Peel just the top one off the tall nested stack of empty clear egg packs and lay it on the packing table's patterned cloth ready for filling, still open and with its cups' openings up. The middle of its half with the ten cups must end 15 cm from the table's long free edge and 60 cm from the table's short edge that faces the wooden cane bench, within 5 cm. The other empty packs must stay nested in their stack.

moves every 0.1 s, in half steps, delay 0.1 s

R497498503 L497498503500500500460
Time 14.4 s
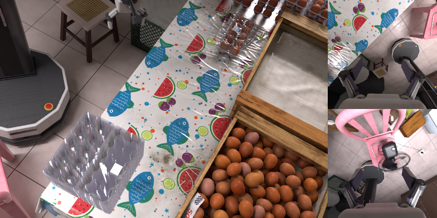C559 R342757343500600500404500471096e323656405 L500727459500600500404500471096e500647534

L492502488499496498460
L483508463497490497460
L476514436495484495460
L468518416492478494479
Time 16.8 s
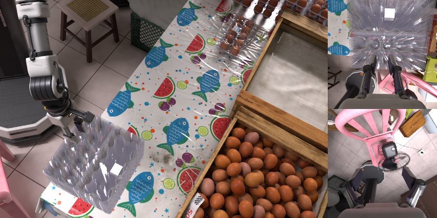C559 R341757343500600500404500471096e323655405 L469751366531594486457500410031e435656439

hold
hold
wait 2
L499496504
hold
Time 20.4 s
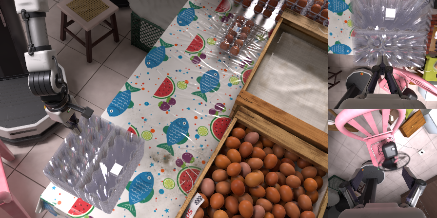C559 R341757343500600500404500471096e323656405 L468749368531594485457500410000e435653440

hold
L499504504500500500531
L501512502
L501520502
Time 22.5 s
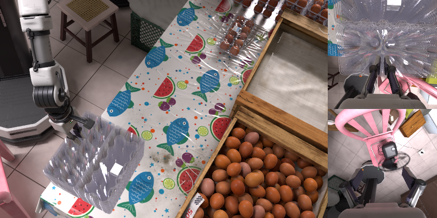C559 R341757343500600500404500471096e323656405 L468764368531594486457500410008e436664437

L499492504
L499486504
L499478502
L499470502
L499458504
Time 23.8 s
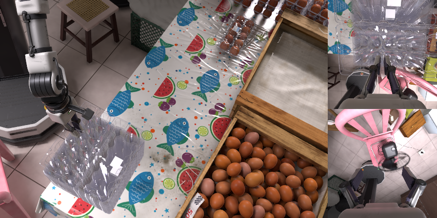C559 R341757343500600500404500471096e323656405 L468750368531594486457500410008e435654440

hold
L514498521
L530500539
L548498559
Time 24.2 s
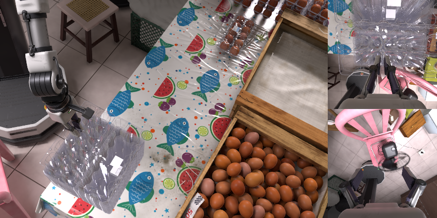C559 R341757343500600500404500471096e323655405 L469749369531594486457500410008e436653441

L558498573
L567498583500500500500
L571498588
L574498591501502498500
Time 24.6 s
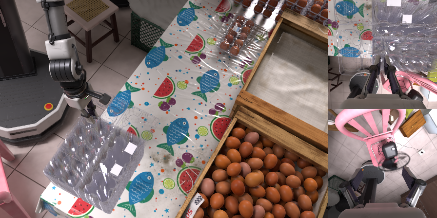C559 R341757343500600500404500471096e323656405 L482750385530594484456499410008e450643450

L574498591501502498500
L574498591
L574498593
L574498591501500498500
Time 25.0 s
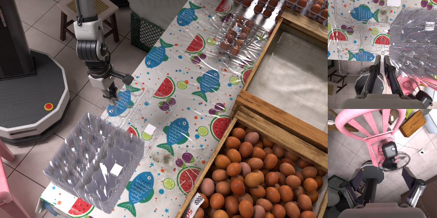C559 R341757343500600500404500471096e323656405 L498750403530594484455499411008e467639465

L574498591501502498500
L574502591
L574508593
L571516590501500498500
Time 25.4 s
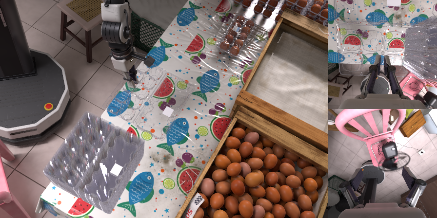C559 R342757343500600500404500471096e323656405 L513750422530594483453499412008e486641485

L571526588
L568538585501500498500
L564550580
L557566571503500497500
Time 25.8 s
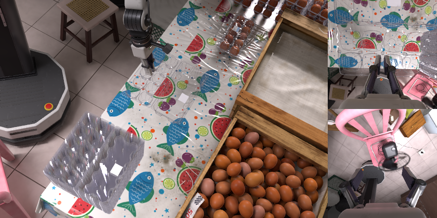C559 R342757343500600500404500471096e323656405 L527757439529594483453498412008e501653507

L549580563
L539592551501500498500
L532598541
L523596531
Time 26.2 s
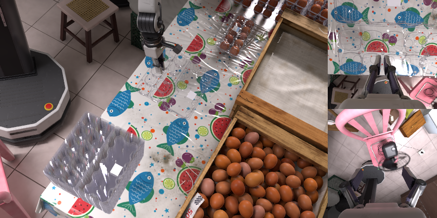C559 R342757343500600500404500471096e323656405 L537775450529594483452499412008e506665509

L514588521
L506578513
L502564508
L500552506
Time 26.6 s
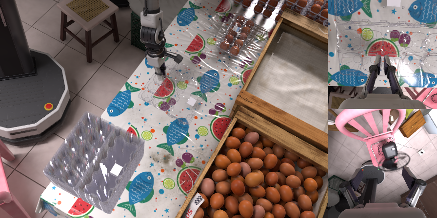C559 R342757343500600500404500471096e323656405 L540791454530594484452500412008e505672500

L500540506
L499524504
L497514503500500500500
hold
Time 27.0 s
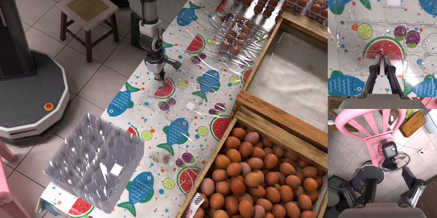C559 R342757343500600500404500471096e323656405 L540801454530594484452500412008e504678492

hold
hold
L497500503500500500523
hold
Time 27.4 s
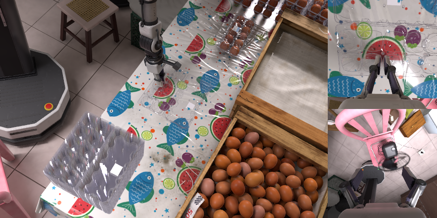C559 R342757343500600500404500471096e323656405 L540801454530594484452500412008e503679491

hold
hold
L497494503
L497486503
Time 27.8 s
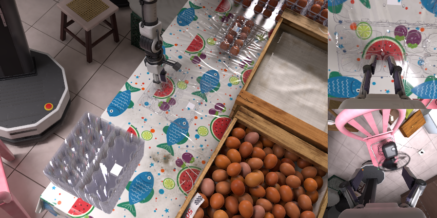C559 R342757343500600500404500471096e323656405 L540801454530594484452500412031e503679492

L497474503
L496458501
L494446502
L495432504
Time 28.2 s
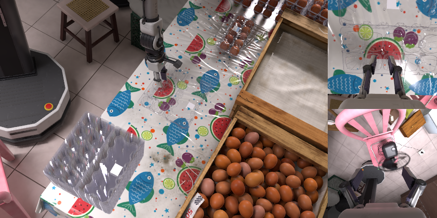C559 R342757343500600500404500471096e323656405 L540797454530594484452500412031e504676495

L491422507
L486422508
L480428510
L479442512
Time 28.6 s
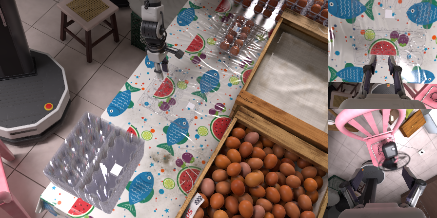C559 R342757343500600500404500471096e323656405 L539782455530594483452500412031e507669510

L480460512
L486478508
hold
hold
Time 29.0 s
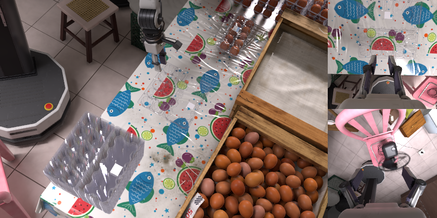C559 R342757344500600500404500471096e323656405 L535773456530594484452500412031e508668522

hold
hold
hold
L497496505
